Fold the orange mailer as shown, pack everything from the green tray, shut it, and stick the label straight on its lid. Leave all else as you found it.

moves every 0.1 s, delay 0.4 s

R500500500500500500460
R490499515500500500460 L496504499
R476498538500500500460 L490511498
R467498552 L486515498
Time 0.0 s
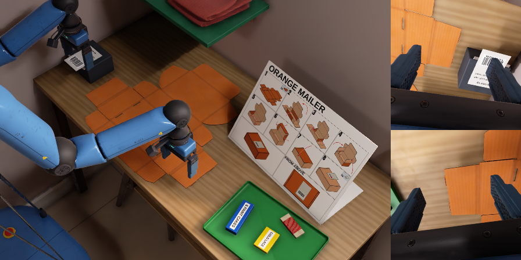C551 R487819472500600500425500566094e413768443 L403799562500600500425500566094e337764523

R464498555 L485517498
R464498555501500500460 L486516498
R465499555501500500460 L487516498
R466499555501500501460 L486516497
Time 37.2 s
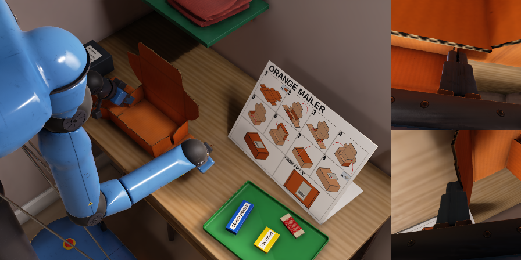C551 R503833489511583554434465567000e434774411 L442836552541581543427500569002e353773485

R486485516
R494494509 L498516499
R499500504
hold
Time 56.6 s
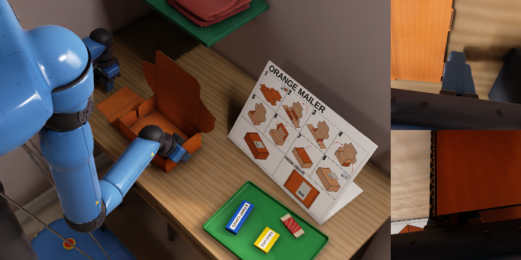C551 R490841497538585536431500572013e434773406 L421839568498600502430497572000e373772504

hold
L500506499
L500512498
L500513499
L501510499
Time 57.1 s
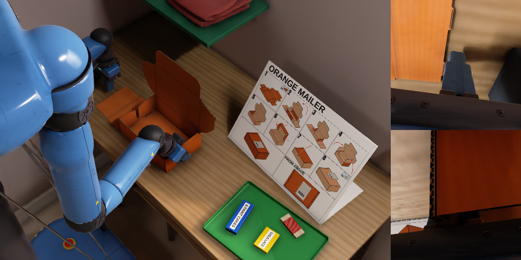C551 R490841497538585536431500572013e434773406 L422839568498600502430497572000e374772505

L503505497
L505501495
L505501495
L504499496
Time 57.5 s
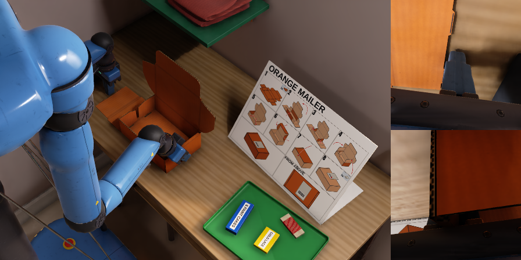C551 R490841497538585536431500572013e434773406 L421844568498600502430497572000e374772505

L503494496498500498500
L503489497497500496500
L503487496499500491500
L504487495501499486500
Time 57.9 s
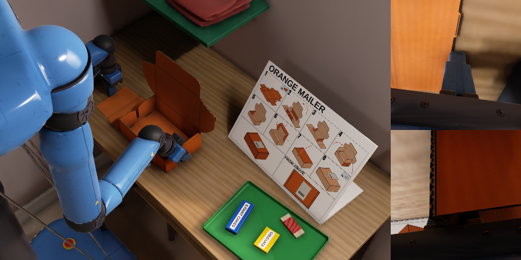C551 R490841497538585536431501572013e434773406 L423845566498600502430497572000e374772505

L504487495502499483500
L505488494502499481500
L506491493501498480500
L507493492501497481500
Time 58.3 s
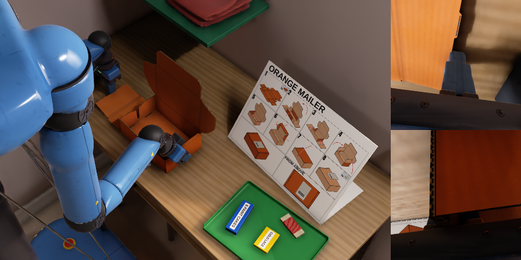C551 R491841497538586535431501572013e434773406 L424840566507600502430503572000e372773503

L508495490501496481500
L509496489500496481500
L509497487500496481500
L509494487500495483500
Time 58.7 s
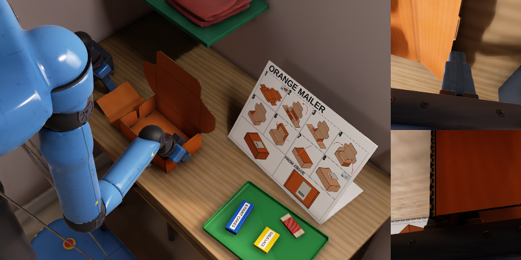C551 R491841496538586535431501572013e434773406 L425835564533594506432520570000e365774494

L511487487499497489500
L513480486499499495500
L516478484499500498500
L517482483
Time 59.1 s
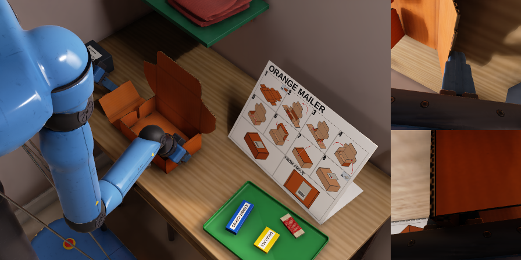C551 R491841496537586535431500572013e434773406 L428832560557581511435537567000e360773484

L511490489
L504496497
hold
hold
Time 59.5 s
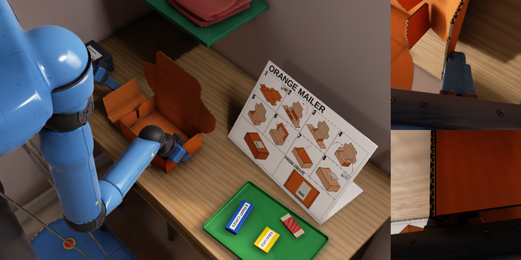C551 R491841496538586536431501572013e434773406 L434824554563577511437542565000e356773480

hold
L505499495500500500540
L510498490500500500540
L512499487500500499540
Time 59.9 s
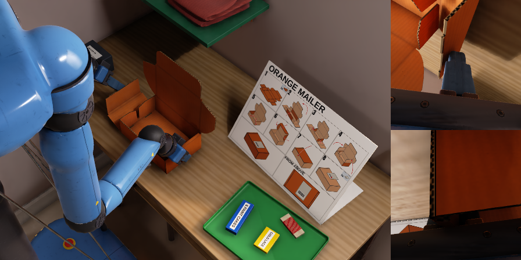C551 R491841496538586535431501572013e434773406 L436822552563577511437542565000e355773479

L513501487500500499540
L513504488500500500540
L513506488500500500529
L514508486
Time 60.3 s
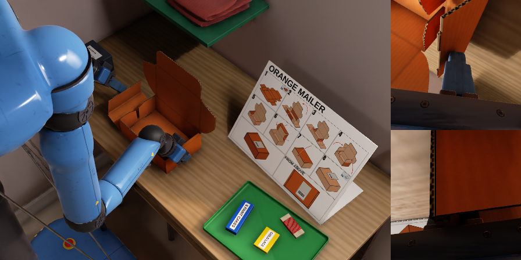C551 R491841496538586535431501572013e434773406 L439821549563577511437542565005e354772479

L514509485
L511509488
L509509490
L511507488502500502500
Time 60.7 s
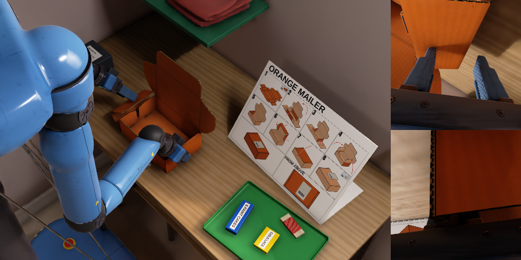C551 R491841496538586535431501572013e434773406 L444823545563577512437542565055e352772480

L514504486504500504500
L513503487505500506500
L509502491505500506500
L505500495504500504500
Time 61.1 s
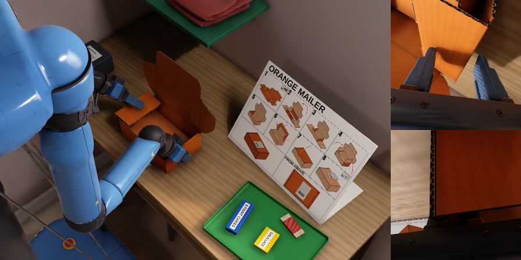C551 R490841497538586536431501572013e434773406 L450827538563577512436542565055e351772481

hold
hold
hold
L498501503500501500494
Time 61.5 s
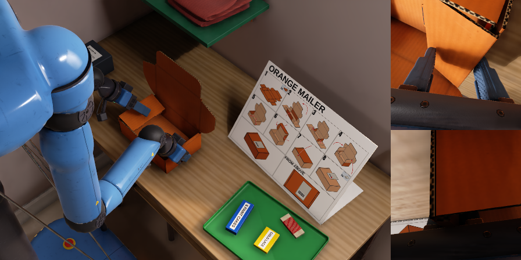C551 R490841497538586536431501572013e434773406 L454828534556580518433531568056e351773485

L496503505501501501500
L495504506502500502500
L496505504504500504500
L498508502508500508494
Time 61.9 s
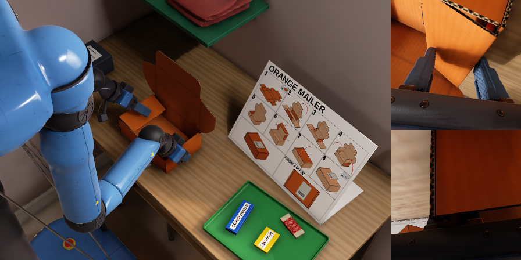C551 R490841497538585536431501572013e434773406 L454828533556581519433531568056e351773485

L500511500511500511494
L499516500512500513500
L498517501512499512494
L499514502509499509500
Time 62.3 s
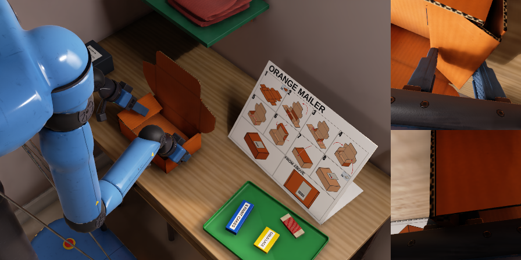C551 R490841497537586535431500572013e434773406 L453829535553582522433524570049e351773485

L500512501505500505494
L500512501503500503500
L499513500502500502494
hold
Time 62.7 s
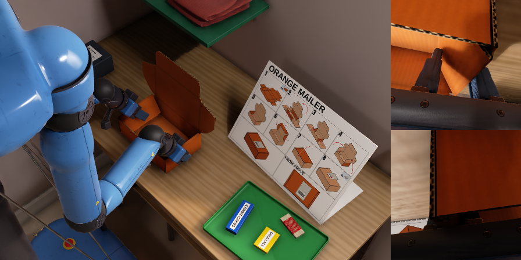C551 R490841497537586536431500572013e434774406 L453834535539585537430501571039e354773489

L500507499500500501496
hold
hold
hold
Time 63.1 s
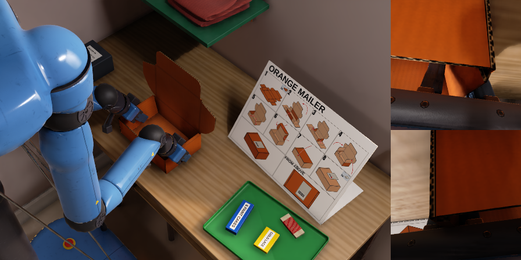C551 R490841497537586535431500572013e434773406 L452838536536584540431496572031e356774490

L497503502501499501490
L494502505501499501490
L496502504501499501490
L498502503501499502490
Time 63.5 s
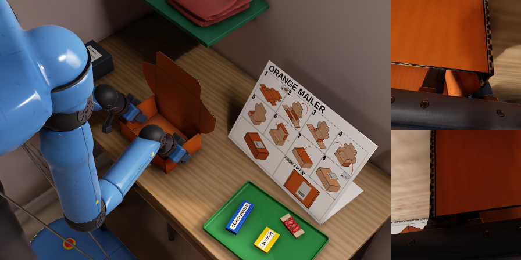C551 R490841497537586535431500572013e434773406 L452839536536585539431496572029e356774490

L499501502501499502492
L499501502502500502492
L499501501502500502493
L499501501502499502493
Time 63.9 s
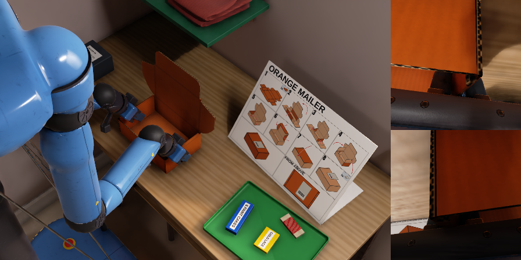C551 R490841497537586536430500572013e434774406 L451839537536585539431497572015e355773489

L499501501502499502494
hold
L500501502
L500503502502500502508
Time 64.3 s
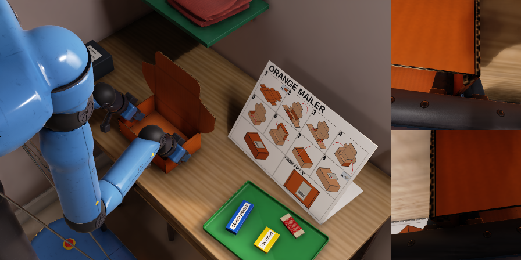C551 R490841497537586536430500572013e434773406 L451839537537585538431497572013e355773489

L499506502
L499508502502499502508
L499512502
L499514501501500501508
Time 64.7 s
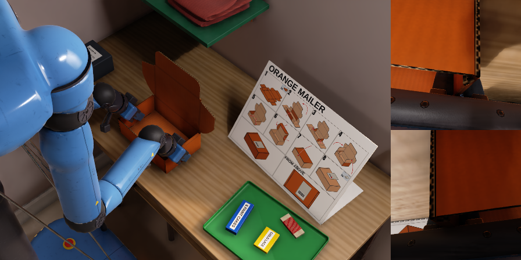C551 R490841497537586536430500572013e434773406 L451839537537585538431497572013e355773489

L499515501
L499515502
L499514502
hold
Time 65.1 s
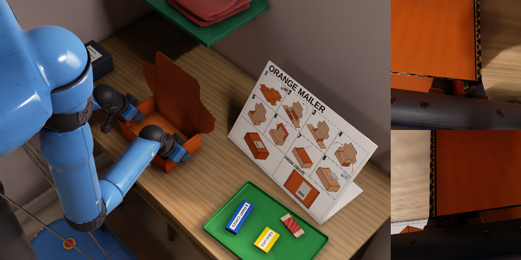C551 R490841497537586535431500572013e434773406 L451840537536585539430496572015e356773489

hold
R501501503502499498515 L500506501500500498513
R501500505 L501501500498500496500
R501498505 L501498501500500496500
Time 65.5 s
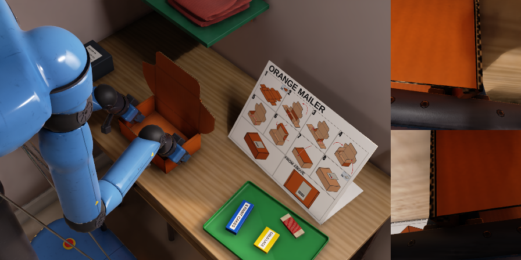C551 R490841496537586535431500572013e434773406 L451841537535586538430496572015e357774490

R500493503 L501493501
R500478502 L501477500
R500463500 L501462500
R500456500 L501456500
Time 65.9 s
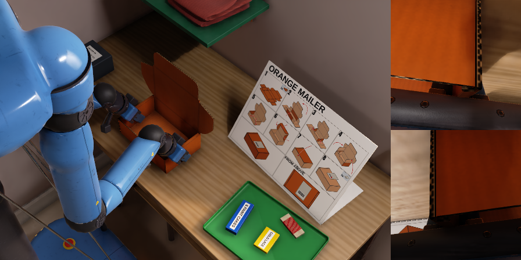C551 R490841497537586536430500572013e434774406 L451841537536586536430500571014e356774489

R500459500 L500459499
R500475500 L500475500
hold
hold
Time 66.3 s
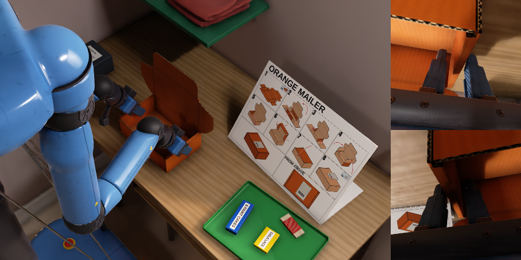C551 R490829498538585537430500572028e433773404 L451829537538585537430500572028e354773488

hold
hold
hold
R500499499
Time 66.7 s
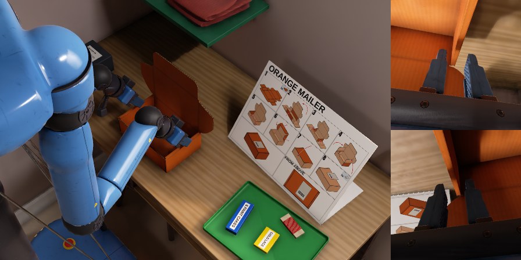C551 R490820498538585537430500572028e433773404 L451820537538585537430500572028e353773488

R499499498
hold
hold
R514496477495497504529 L491497505
